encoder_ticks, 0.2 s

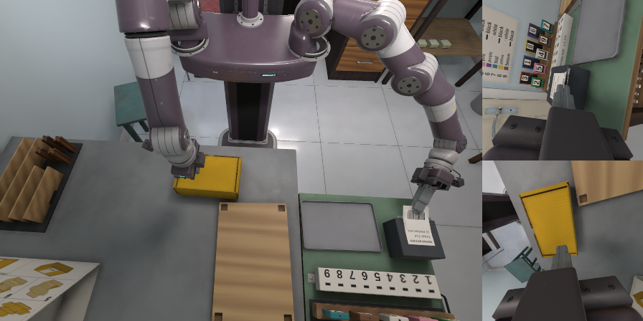R joints -8 39 12 97 2 40 -83, 446 -131 187, -14 0 -99, 99 -2 -14, 0. L joints 62 87 24 25 -104 -74 -33, 486 549 95, 83 -42 -37, -40 0 -92, 0. Torso joints 782. Base. Camera 713 34 799, -45 -4 -89, -7 100 -1
1961,2489,2188,3153,2069,2498,1107,0,2756,3033,2317,2334,859,1205,1675,0,782,0,0,2048

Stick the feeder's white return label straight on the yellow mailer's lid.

1962,2489,2188,3153,2069,2497,1106,0,2774,2916,2401,2401,855,1201,1638,0,782,0,0,2048
